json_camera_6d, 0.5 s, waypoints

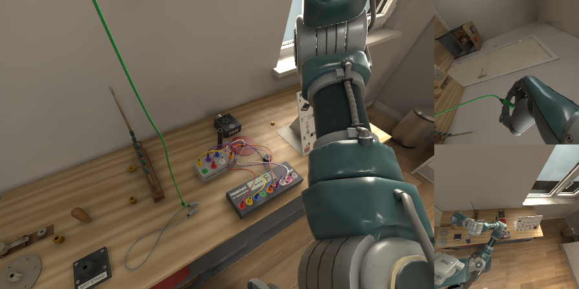R -112 -184 151, -46 19 87, -88 3 -48, 1, tips 18 35 106, 19 56 107, 6 45 62, -10 43 56, -22 41 51. Base. Camera 741, 0 -65 -76
{"arm": {"position": [-0.112, -0.184, 0.151], "rotation": [0.115, 0.981, -0.154, -0.879, 0.028, -0.476], "gripper": 0.001, "thumb": [0.018, 0.035, 0.106], "index": [0.019, 0.056, 0.107], "middle": [0.006, 0.045, 0.062], "ring": [-0.010, 0.043, 0.056], "little": [-0.022, 0.041, 0.051]}, "base": [0.000, 0.000, 0.000]}

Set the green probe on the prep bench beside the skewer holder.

{"arm": {"position": [-0.127, -0.174, 0.144], "rotation": [0.139, 0.981, -0.138, -0.879, 0.057, -0.474], "gripper": 0.000, "thumb": [0.020, 0.048, 0.100], "index": [0.022, 0.042, 0.097], "middle": [0.006, 0.045, 0.062], "ring": [-0.010, 0.044, 0.055], "little": [-0.021, 0.041, 0.051]}, "base": [0.000, 0.000, 0.000]}
